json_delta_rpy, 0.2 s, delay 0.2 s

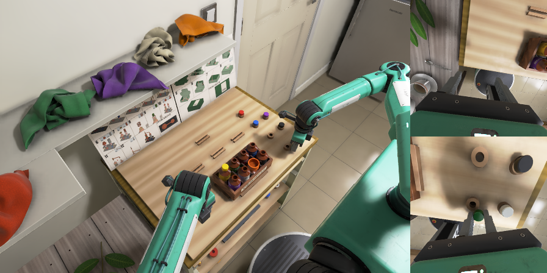R 407 -247 35, 0 0 -100, 35 -94 0, 24. L 407 305 183, 0 0 -100, 1 -100 0, 80. Base. Camera 163 466 953, 47 -40 -79, -68 -74 -3

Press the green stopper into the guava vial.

{"right": {"position": {"x": 0.1, "y": 0.5, "z": 15.9}, "grip": 0.11}}
